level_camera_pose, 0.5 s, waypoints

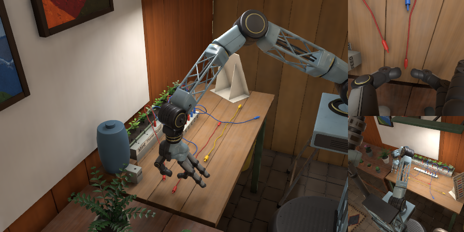R -28 880 1006, -1 100 -3, 94 0 -33, 20, tips 0 -23 158, 30 125 157, 0 21 160, -30 125 157. Base. Camera 1750, -2 51 86, 100 3 0
R493720501499600497594500467020t500500500i500500500m500500500r500500500 B500500500

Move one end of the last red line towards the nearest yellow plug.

R493738500499600496594500466020m500501500
